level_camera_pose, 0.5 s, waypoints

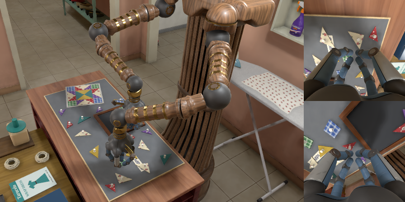R -39 1106 1219, 0 100 2, 79 -1 62, 17, tips 0 -18 179, 18 0 179, 0 18 179, -18 0 179. L -91 1107 952, 0 100 0, -16 0 -99, 17, tips 0 18 179, 19 0 179, 0 -18 179, -18 0 178. Base. Camera 2078, 3 61 79, 100 -6 0
R490777555500600502579499562017t500500500i500500500m500500500r500500500 L477777488500600500484500401017t500500500i500500500m500500500r500500500 B500500500

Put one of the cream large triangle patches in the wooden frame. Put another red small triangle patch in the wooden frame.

R493777550500600500577500563017 L477776481500600499487499401016t500500499r499500500
